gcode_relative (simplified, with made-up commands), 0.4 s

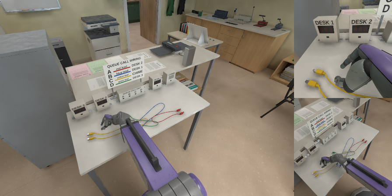R 662 25 64, 17 62 -77, 95 -31 -5, 8, tips 15 28 122, 15 67 123, 7 36 87, -9 31 78, -18 32 71. Base. Camera 23 121 828, 60 -45 -66, -60 -80 0

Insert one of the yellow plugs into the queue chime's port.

G91 G1 X12.0 Y24.2 Z-14.6 A3.3 B-0.6 C-1.3 S8.2
